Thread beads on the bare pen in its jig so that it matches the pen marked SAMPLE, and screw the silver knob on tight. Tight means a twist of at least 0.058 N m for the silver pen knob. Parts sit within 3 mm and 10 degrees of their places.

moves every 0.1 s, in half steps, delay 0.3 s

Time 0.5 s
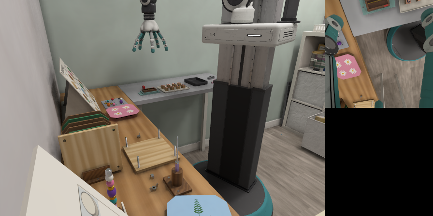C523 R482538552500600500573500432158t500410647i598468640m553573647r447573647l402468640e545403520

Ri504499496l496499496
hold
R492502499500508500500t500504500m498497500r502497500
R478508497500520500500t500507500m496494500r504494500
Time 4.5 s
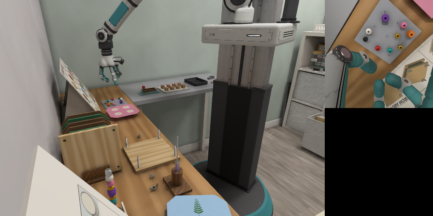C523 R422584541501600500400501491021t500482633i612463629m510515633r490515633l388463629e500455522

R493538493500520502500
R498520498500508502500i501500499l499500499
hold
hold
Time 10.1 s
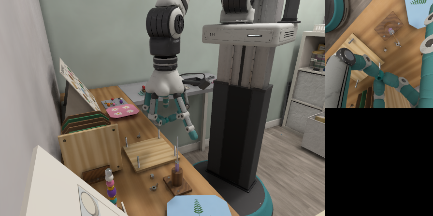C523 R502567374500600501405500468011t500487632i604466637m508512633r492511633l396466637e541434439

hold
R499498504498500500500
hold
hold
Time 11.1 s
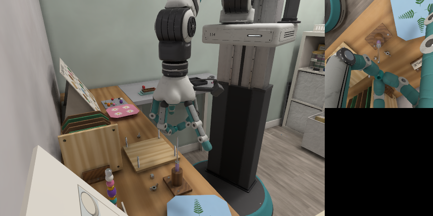C523 R506569366500600500406500465011t500486632i604466637m508511633r492511633l396466637e544439434

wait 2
R508506499
R514514498
R510516499
R504514501
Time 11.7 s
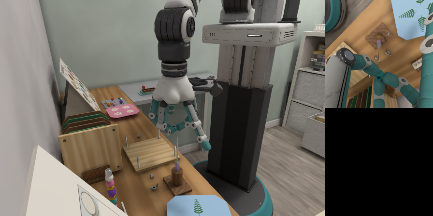C523 R506569367500600500406500466011t500486632i604466637m508511633r492511633l396466637e544439434

R502514502
R502518502
R500534502
R500548502
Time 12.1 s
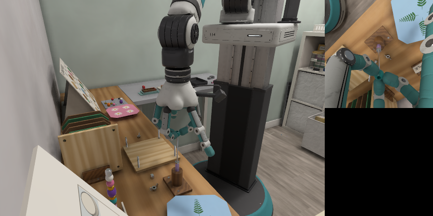C523 R508572366500600500406500466011t500486632i604466637m508511633r492511633l396466637e544441432

R499558504m499498498r500498499
R499560504
R499550504
R499534504
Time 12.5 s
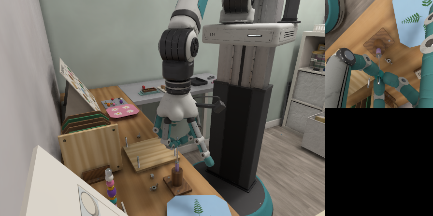C523 R508580366500600501406500466011t500486632i604466637m508511633r492511633l396466637e543446430

R500516502
hold
hold
hold
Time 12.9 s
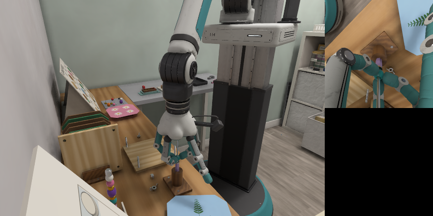C523 R508592366500600500406500466011t500486633i604466637m508511632r492511633l396466637e542454427

Ri503499497m499499500r501499500l497499498
R500498502500498500500t500501500i501500499m500499500r501500500l499500499
Rt500499500i501500500m500501500r500501500l501500500
Rr499501500l501500501
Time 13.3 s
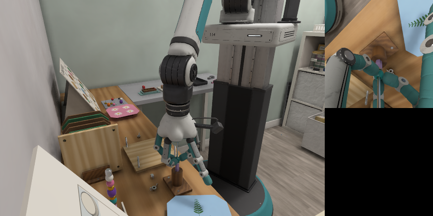C523 R508592366500600500406500466011t500486632i604466637m508511632r492511633l396466637e542455427

Rt500498500m501501500
R499496504500498500500m501501500r499501500
R499480504500500500500t500496500m502503500r498503500
R500460502t500497500i502499499l498500499
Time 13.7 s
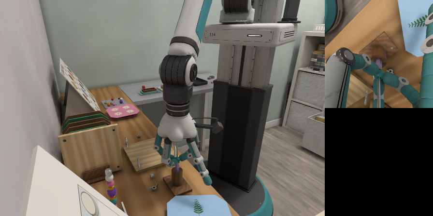C523 R508592366500600500406500465013t500486633i603467638m508512633r491512633l396466637e542455427

R500432502500502500500i505498496l495499496
R499412504i506498495m501501500l494498495
R494404513l496499496
R486412528500498500500i504499496l496499496
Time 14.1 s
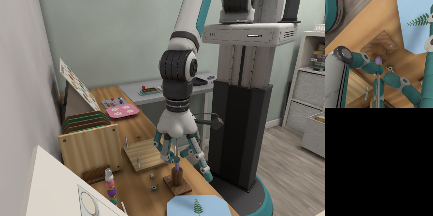C523 R508588366500600501406500465019t500482633i605466636m510514633r490514633l395466636e542452428

R468446560500494500500i503499497l496499496
R449482590498490500500i503499497l498499498
R444498601498490500500
R444498601500490500500l498499498
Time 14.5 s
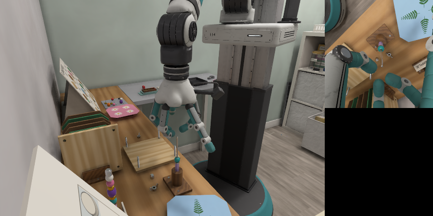C523 R507569368499600500406499465020t500482633i610464632m510515633r489515633l392465634e544437435

R446498602500490502500i504499497l495498495
R446498602500490502500
R443498603500490502500i502500498
R443498603500490502500i501500499l497499498
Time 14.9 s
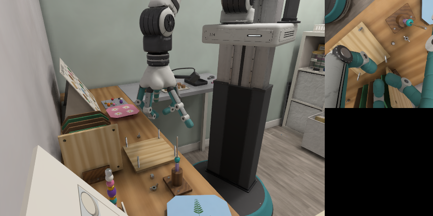C523 R495567389499600499409499458021t500482633i610464631m510515633r489515633l392465634e538429445

R444498601498490502500
R444498601498490500500l496499496
R444498601500490502500l497499497
R446498602500488502500
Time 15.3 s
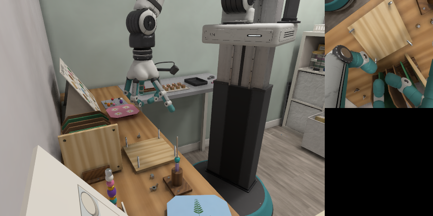C523 R482567412498600498413497450021t500482633i613464629m510515633r489515633l391464632e531425456

R446498602500488502500
R444498601500490502500
R446498602500492502500
R446498600500490502500
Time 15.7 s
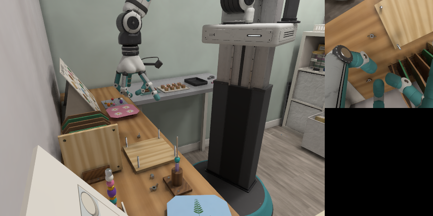C523 R469567434498600496418496443021t500482633i613464629m510515633r489515633l387463629e524423468

R446502600500490502500
R446508600500490502500
R446516600500490502500
R446524598500490502500
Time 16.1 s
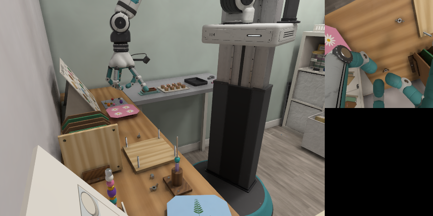C523 R457566456497600494423494437021t500482633i613464629m510515633r489515633l387463629e518424480

R449532596500490502500
R451538592499492504500
R451542592499492504500
R451544592500490502500
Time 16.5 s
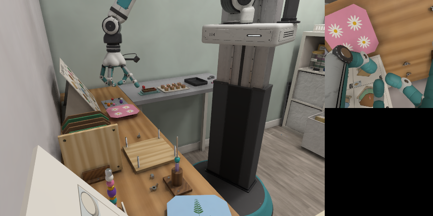C523 R444570478497600493428493431021t500482633i613464629m510515633r489515633l387463629e511430492

R451544590500490502500
R451544590501492504500
R453542591501492504500
R453542591499490504500
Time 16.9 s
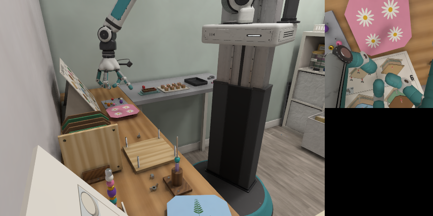C523 R432580499497600492434492426021t500482633i613464629m510515633r489515633l387463629e503442503

R457548581499492504500
R465552566500494502500
R480546540500496502500
R494534517
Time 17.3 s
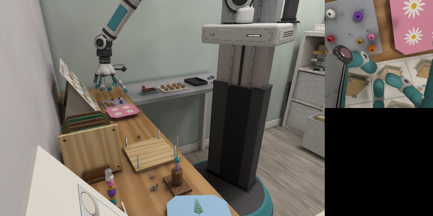C523 R421590519496600491439490421021t500482633i613464629m510515633r489515633l387463629e497458514

R499516504502500502500
R502504500
R502498500
hold
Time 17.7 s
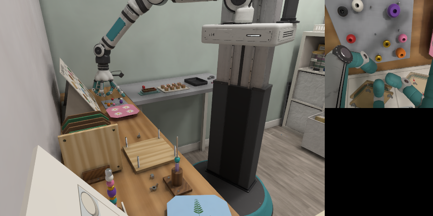C523 R415601529495599490442489419021t500482633i613464629m510515633r489515633l387463629e496473520

hold
hold
R504496499
R505496497
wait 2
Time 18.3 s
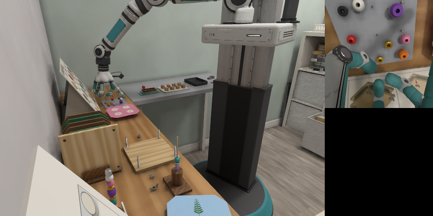C523 R415601530495599491442490419021t500482633i613464629m510515633r489515633l387463629e495474520

hold
R504504501t500503500m498497500r502498500
R504510499t500502499i499500501m499498499r502498499l501501501
R502512498t500501500i500499500m500499500l500501500
R500512498t500501499i499500500m499499499
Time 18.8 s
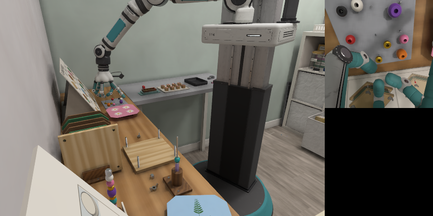C523 R415601529495599491442490419021t500482633i613464629m510515633r489515633l387463629e495474519

R502516498t500503498i497501503m498497498r502497498l502501502
R502516498t500501500i500501500m500499500r500499500l500499500
R502514498t500502499i499501501m499498499r501498499l502500502
R502514498t500499501i501500499m501501501r499501501l499499499
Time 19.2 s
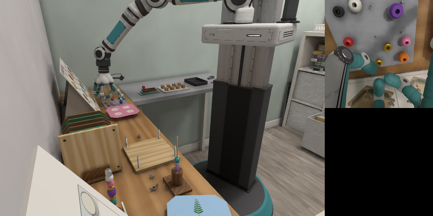C523 R415604529495599491442490419016t500484632i613463629m510513632r491513632l388464629e495476519

R502512498m500501501
R502510498t500499501i502499498
R502508500t500500501i504498496
R502506500
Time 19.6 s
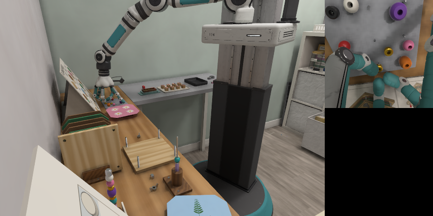C523 R415608529495599491442490419013t500486631i609465633m509511631r492511632l389464630e495480519

hold
Ri502500498
Ri501500499
hold
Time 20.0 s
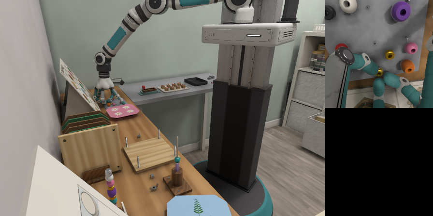C523 R415611528495599491442490419014t500485632i611464631m509512632r491512632l388463629e495483519

Rt500502500m499499500r501499500
Rt500505500m497496500r503496500
hold
Rt500501500m500499500r501499500
Rt500501499i499500500m500500499r501500499l503501503
Rt500503498i498500502m499498498r502498498l505502504
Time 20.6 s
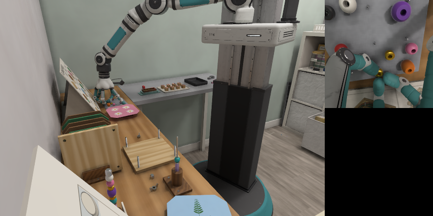C523 R415611528495599491442490419011t500487633i611464631m508511633r492511633l388463629e495483519

R502494500i498501502
R502480498l504501503
R505464495t500502499l504501503
R518452472i499500500
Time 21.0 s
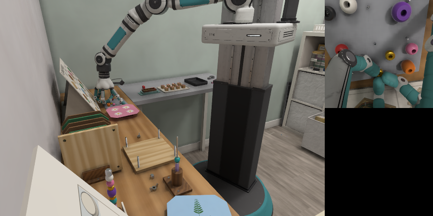C523 R415611528495599491442490419008t500489633i609465633m507510632r493510632l390464631e495483519

R534450446
R547460422
R555472409i497501502
R558476403
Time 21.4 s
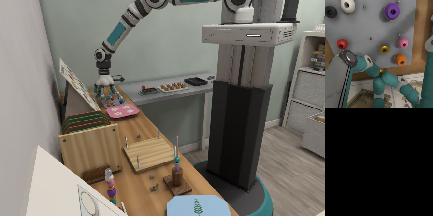C523 R417604526495599491442489419008t500489633i608465634m507510632r493510633l395466635e495474518

R558476403
R558476403
R558476403
R558474403
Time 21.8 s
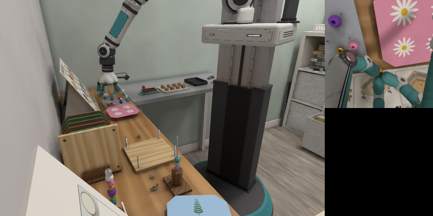C523 R428597506494599491442490419008t500489633i605466635m507510632r493510633l396466636e497457507

R558474403
R556476403
R555476405
R557476405
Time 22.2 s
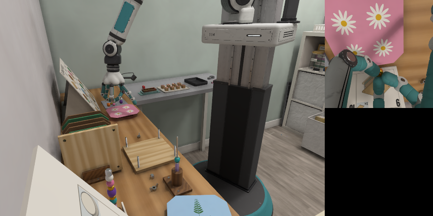C523 R440592484494599491442490419008t500489633i604466636m507510632r493510633l396466636e501446495

R558476403
R558476403
R557476405
R555478405
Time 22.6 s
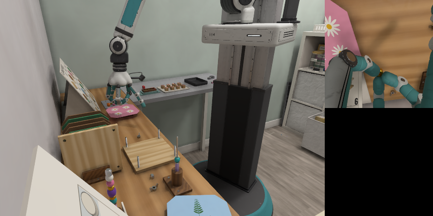C523 R452587463494599491442490419008t500489633i604466636m507510632r493510633l396466636e507438482

R556478403
R558476403
R557476405
R555476405
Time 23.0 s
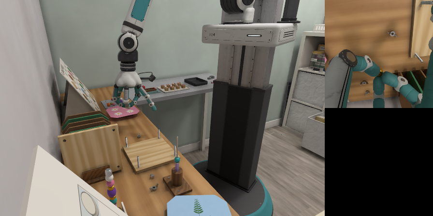C523 R465583441494599491442490419008t500489633i604466636m507510632r493510633l396466636e515433469

R553476404
R555476405
R557476405
R555476405
